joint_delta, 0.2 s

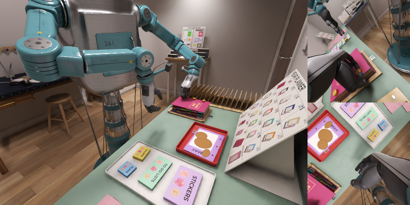R joints 67 26 -86 103 71 -74 154, 389 3 131, -15 77 -62, 12 -61 -79, 30, tips 15 24 125, 21 70 126, 4 69 126. L joints 18 59 -39 101 88 -56 -64, 355 271 50, 0 1 -100, -18 98 1, 5, tips 19 -32 106, 18 -60 108, 7 -44 63. Torso joints 387. Base. Camera 794 -447 427, -63 64 -44, 72 69 -2

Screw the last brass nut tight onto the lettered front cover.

R500500500499501500498500t500500500i500500500m500500500 L618424445386547288234495t499494497i501508496m500500500 B500500500
